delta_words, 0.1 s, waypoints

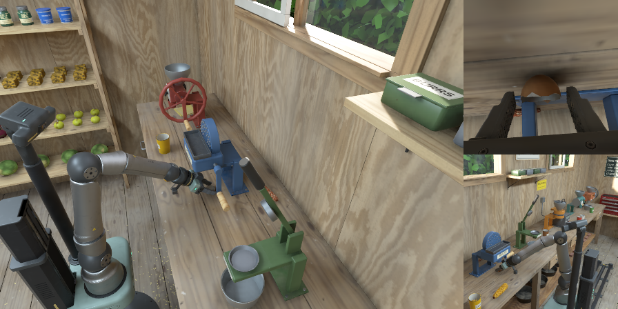R -94 919 1003, 72 64 26, -34 0 94, 58. Camera 1797, 0 59 81, 100 0 0

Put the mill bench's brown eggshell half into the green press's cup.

R right 0 tipaway 0 close 3
